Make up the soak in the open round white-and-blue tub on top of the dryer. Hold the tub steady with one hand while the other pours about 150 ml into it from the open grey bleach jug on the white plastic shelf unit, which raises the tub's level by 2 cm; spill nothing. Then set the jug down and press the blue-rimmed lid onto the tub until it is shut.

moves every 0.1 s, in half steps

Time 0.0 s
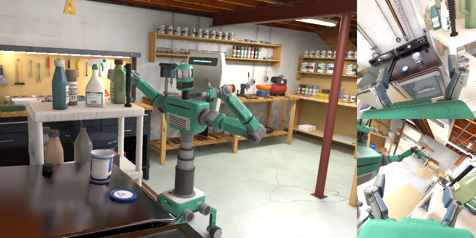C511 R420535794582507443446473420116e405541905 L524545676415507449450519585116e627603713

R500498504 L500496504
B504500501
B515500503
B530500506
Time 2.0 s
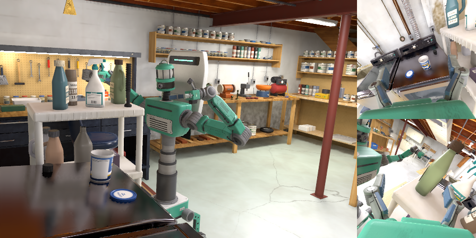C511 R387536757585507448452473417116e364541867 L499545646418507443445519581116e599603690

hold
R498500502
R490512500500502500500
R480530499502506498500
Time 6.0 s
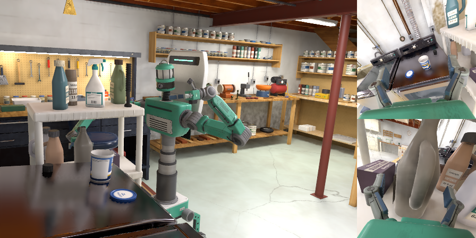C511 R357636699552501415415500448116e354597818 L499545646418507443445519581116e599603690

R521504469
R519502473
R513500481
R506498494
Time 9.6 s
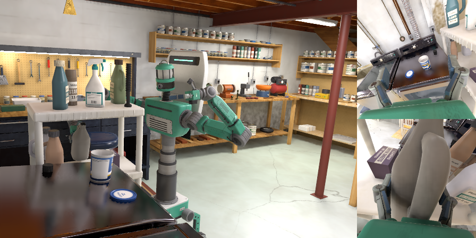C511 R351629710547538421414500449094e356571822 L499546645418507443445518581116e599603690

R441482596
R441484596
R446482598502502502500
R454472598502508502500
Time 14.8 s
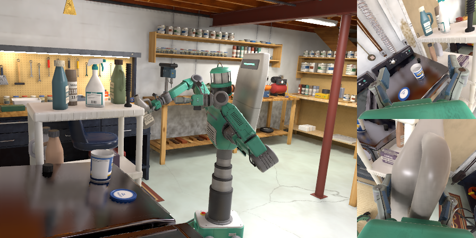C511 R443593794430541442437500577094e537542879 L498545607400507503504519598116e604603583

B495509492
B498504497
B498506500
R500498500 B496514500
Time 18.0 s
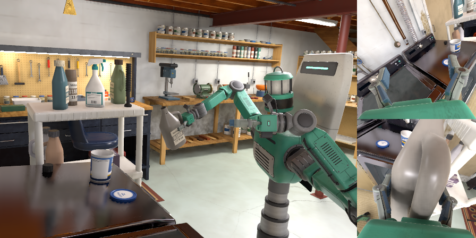C511 R495593674427541444440501580094e595542754 L543543485400507506508520598116e648603455

B546517506
B553520507
B556521507
B554519507
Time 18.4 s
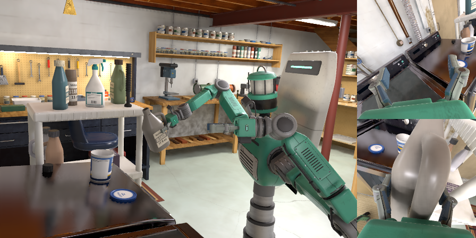C511 R471593658429542443438500578094e570541742 L522545470400507504506518598116e632604445

B548517506
B538513505
B526509502
B512503501
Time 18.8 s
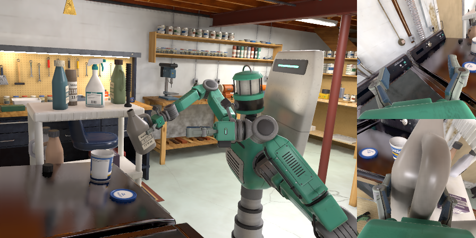C511 R454594649430542443437500578094e553542735 L508546461400508503505518598116e617603438

hold
hold
hold
hold
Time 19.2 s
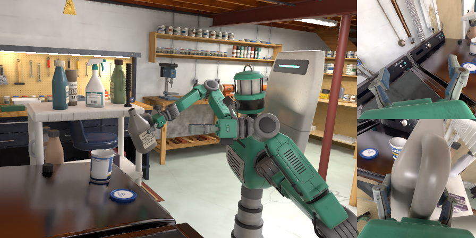C511 R456593651430541442437501578094e553542736 L510545464400507503505519598116e616603438

hold
hold
hold
hold
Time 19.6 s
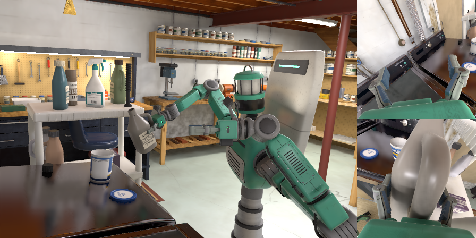C511 R456593650430541442437500578094e553542735 L510545462400507503504519598116e617604438

hold
R502498500500502500500 L495508516500502500500
R500498498500504500500 L485516533500504498500
R496498494500506500500 L470526551502506496500
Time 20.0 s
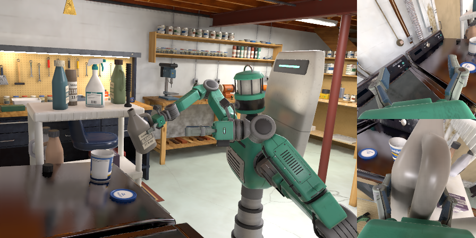C511 R455593649428542444439500579094e552542735 L507547467400508505506518598116e616603438

R492498492500508502500 L456536568502508494500
R490500488500510500500 L451542580502510494500
R487500486498512500500 L449544586502512494500
R487498484498514500500 L449546584502512492500
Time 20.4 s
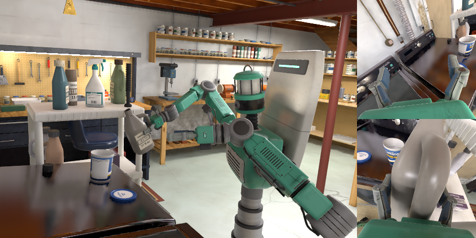C511 R452593646424541450445501584094e547544734 L496556484402513513515516598116e609596437

R485498483500514500500 L447546586502512492500
R483498481500516502500 L447544586502512494500
R483498479500516502500 L449544584502512494500
R483500479500516500500 L449546584504512492500
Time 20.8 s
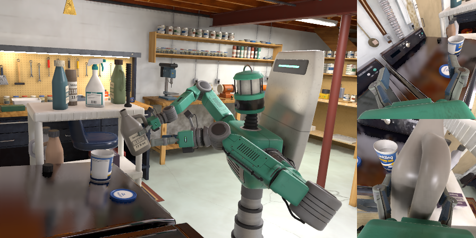C511 R447594642418541460456500590094e541544729 L483566502404519521524513596116e597587437

R483498481500516500500 L449544584504512492500
R483498481500518500500 L449544586502512494500
R483498481500518502500 L449544584502510494500e413470523
R483498479498516502500 L449546584502510494500
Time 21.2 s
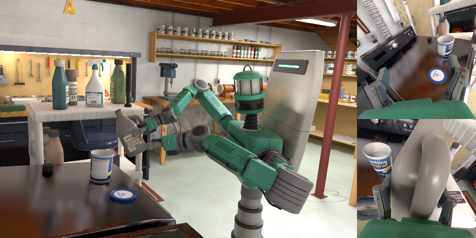C511 R442594637413541471468500595094e534541720 L471576520407524529532510594116e580578441

R483498479498516500500 L447544584502512494500
R483498481500516500500 L447544584502512494500
R483498481500518500500 L449544584504512494500
R485498481500516502500 L449544584504512494500
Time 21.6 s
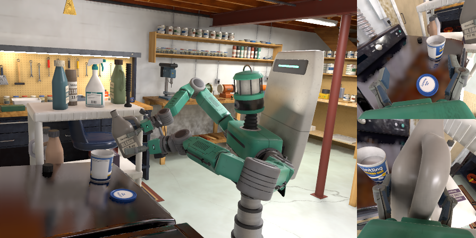C511 R437594633411541482481501598094e529539710 L459586539412528538541506591116e561574449

R485498481500516502500 L449544582502510494500
R487498484500514500500 L447542584502510494500
R489498486500512500500 L447542584502510494500
R492496490500510502500 L453540578502510494500e428512559
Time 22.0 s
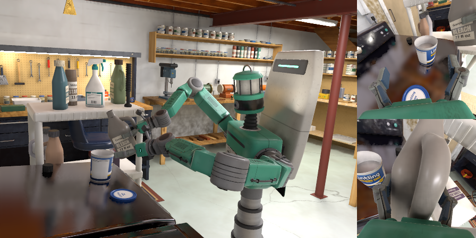C511 R434595629409541491490500600094e525537700 L447595557417532545548503587116e544574462

R496498490500508502500 L459536570502510494500e438512556
R498496492500506500500 L468526551502508496500e454510546
R500498496500504500500 L479516533502504498500
L493506514
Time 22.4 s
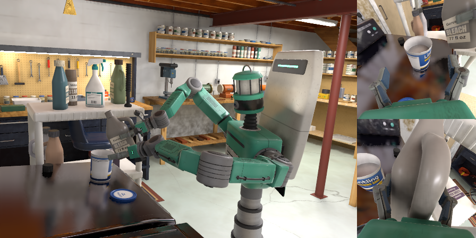C511 R432595628409541495495500600094e523537696 L441601567420534550553500585116e534577471

hold
R506496500 L504498500
hold
hold
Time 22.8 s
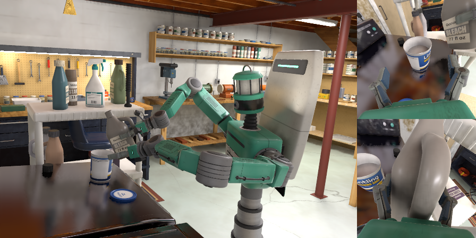C511 R432595628409541495495500600094e523537696 L441601567420534549553500585116e533577471

hold
R504498500 L504500498
R506500498 L506500498
hold
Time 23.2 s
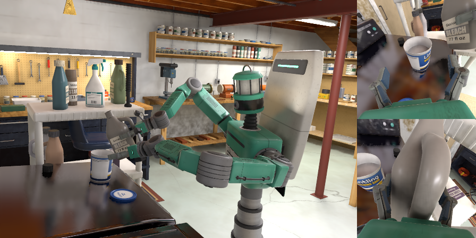C511 R432595627409541495495500600094e523537696 L441601567420534549553500585116e534577471

hold
hold
R502496500504498502500 L494510506498502504500
R498496500510496504500 L485522515498502506500
